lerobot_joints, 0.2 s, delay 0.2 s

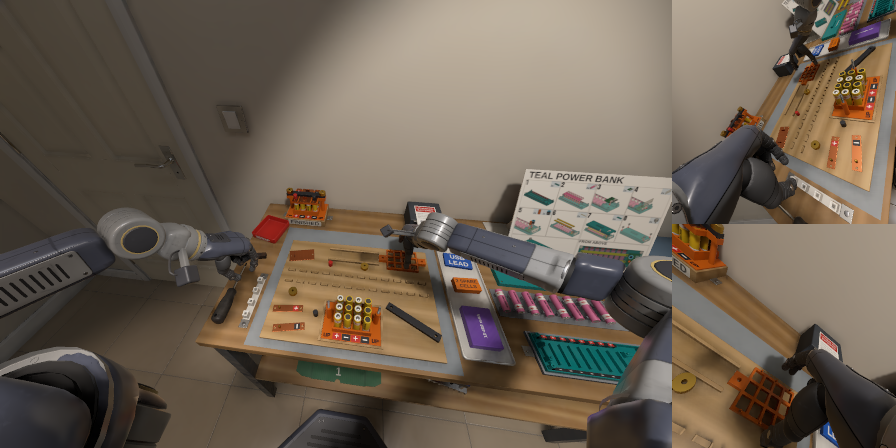R joints 37 84 -104 87 49 -56 66, 590 -148 905, 0 0 -100, 100 0 0, 88, tips 15 -5 124, 23 98 126, 6 99 125, -9 40 66, -21 39 59. L joints 91 98 -95 120 103 -45 -14, 391 267 1006, 0 0 -100, -79 62 0, 10, tips 15 -29 124, 15 -65 125, 6 -43 74, -10 -40 66, -22 -40 59. Torso joints 593. Base. Camera 115 11 1459, 72 9 -69, 13 -99 0
{"right_j1.pos": 36.6, "right_j2.pos": 83.5, "right_j3.pos": -104.0, "right_j4.pos": 86.5, "right_j5.pos": 49.3, "right_j6.pos": -55.9, "right_j7.pos": 66.4, "right_grip.pos": 92, "right_thumb_x.pos": 14.7, "right_thumb_y.pos": -4.8, "right_thumb_z.pos": 124.5, "right_index_x.pos": 23.4, "right_index_y.pos": 98.1, "right_index_z.pos": 125.5, "right_middle_x.pos": 6.2, "right_middle_y.pos": 98.7, "right_middle_z.pos": 125.0, "right_ring_x.pos": -9.5, "right_ring_y.pos": 40.1, "right_ring_z.pos": 66.2, "right_little_x.pos": -21.3, "right_little_y.pos": 38.8, "right_little_z.pos": 59.2, "left_j1.pos": 90.7, "left_j2.pos": 98.2, "left_j3.pos": -94.8, "left_j4.pos": 119.7, "left_j5.pos": 102.9, "left_j6.pos": -45.3, "left_j7.pos": -13.5, "left_grip.pos": 10, "left_thumb_x.pos": 14.6, "left_thumb_y.pos": -29.2, "left_thumb_z.pos": 124.1, "left_index_x.pos": 15.4, "left_index_y.pos": -65.4, "left_index_z.pos": 125.3, "left_middle_x.pos": 6.1, "left_middle_y.pos": -43.1, "left_middle_z.pos": 73.7, "left_ring_x.pos": -9.9, "left_ring_y.pos": -40.3, "left_ring_z.pos": 66.2, "left_little_x.pos": -21.8, "left_little_y.pos": -39.6, "left_little_z.pos": 59.3, "t1.pos": 593.4, "forward.pos": 0.0, "left.pos": 0.0, "turn_left.pos": 0.0}

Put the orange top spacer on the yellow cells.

{"right_j1.pos": 36.3, "right_j2.pos": 80.7, "right_j3.pos": -105.2, "right_j4.pos": 84.7, "right_j5.pos": 46.5, "right_j6.pos": -54.3, "right_j7.pos": 66.9, "right_grip.pos": 92, "right_thumb_x.pos": 14.4, "right_thumb_y.pos": -5.0, "right_thumb_z.pos": 124.1, "right_index_x.pos": 23.4, "right_index_y.pos": 98.1, "right_index_z.pos": 125.5, "right_middle_x.pos": 6.2, "right_middle_y.pos": 98.8, "right_middle_z.pos": 124.9, "right_ring_x.pos": -9.5, "right_ring_y.pos": 40.1, "right_ring_z.pos": 66.3, "right_little_x.pos": -21.1, "right_little_y.pos": 38.8, "right_little_z.pos": 59.3, "left_j1.pos": 90.6, "left_j2.pos": 98.3, "left_j3.pos": -94.7, "left_j4.pos": 119.7, "left_j5.pos": 102.9, "left_j6.pos": -45.2, "left_j7.pos": -13.3, "left_grip.pos": 10, "left_thumb_x.pos": 14.8, "left_thumb_y.pos": -29.3, "left_thumb_z.pos": 123.8, "left_index_x.pos": 15.3, "left_index_y.pos": -65.1, "left_index_z.pos": 125.2, "left_middle_x.pos": 5.8, "left_middle_y.pos": -43.6, "left_middle_z.pos": 73.1, "left_ring_x.pos": -9.9, "left_ring_y.pos": -40.4, "left_ring_z.pos": 66.0, "left_little_x.pos": -21.6, "left_little_y.pos": -39.6, "left_little_z.pos": 59.3, "t1.pos": 593.3, "forward.pos": -0.2, "left.pos": 0.0, "turn_left.pos": 0.0}
